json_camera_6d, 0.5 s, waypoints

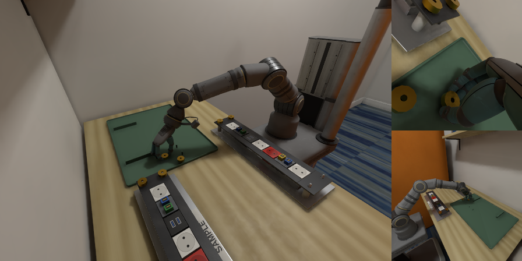R -111 90 657, 4 83 55, -80 35 -48, 20, tips 13 23 104, 18 56 105, 4 56 105. Base. Camera 453, -3 -83 -55
{"arm": {"position": [-0.111, 0.090, 0.657], "rotation": [0.592, 0.425, -0.684, -0.805, 0.354, -0.476], "gripper": 0.020, "thumb": [0.013, 0.023, 0.104], "index": [0.018, 0.056, 0.105], "middle": [0.004, 0.056, 0.105]}, "base": [0.000, 0.000, 0.000]}

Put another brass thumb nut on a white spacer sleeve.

{"arm": {"position": [-0.086, 0.053, 0.619], "rotation": [0.657, 0.395, -0.642, -0.753, 0.389, -0.531], "gripper": 0.004, "thumb": [0.014, 0.032, 0.102], "index": [0.018, 0.050, 0.104], "middle": [0.003, 0.052, 0.104]}, "base": [0.000, 0.000, 0.000]}
